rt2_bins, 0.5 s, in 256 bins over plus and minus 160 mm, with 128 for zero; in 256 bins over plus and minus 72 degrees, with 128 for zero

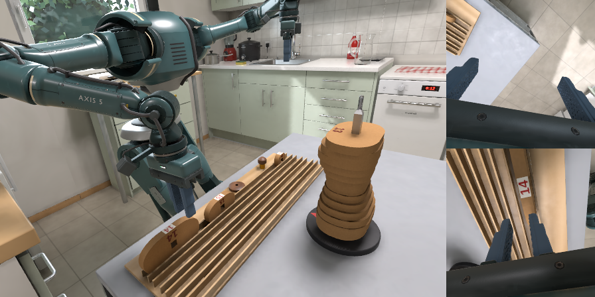R 299 -483 115, 8 -3 -100, -92 39 -9, 24. L 463 176 343, 0 0 -100, 0 100 0, 110. Base. Camera 517 -852 433, -29 86 -41, 96 28 -8

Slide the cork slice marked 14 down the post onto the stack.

0 118 121 124 131 134 128 200 128 128 128 128 128 128 0 128 128 128
